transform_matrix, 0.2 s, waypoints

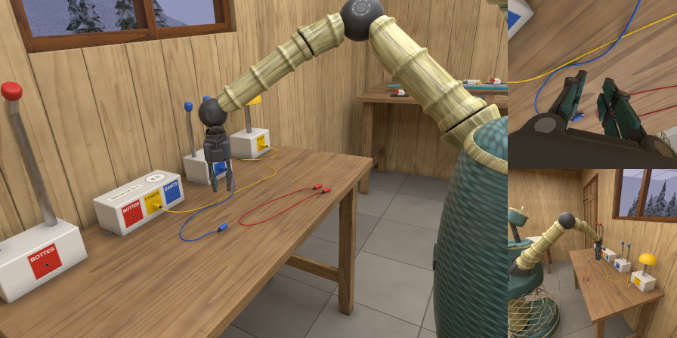R 817 -155 89, 1 0 -100, -85 -52 -1, 30. Base. Camera 228 679 548, 45 -81 -38, -89 -46 -8
matrix: 0.523 -0.852 0.010 0.817 -0.852 -0.523 -0.001 -0.155 0.006 -0.008 -1.000 0.089; gripper: 0.030
base: 0.000 0.000 0.000

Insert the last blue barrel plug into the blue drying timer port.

matrix: 0.258 -0.966 0.008 0.794 -0.966 -0.258 0.000 -0.110 0.002 -0.008 -1.000 0.088
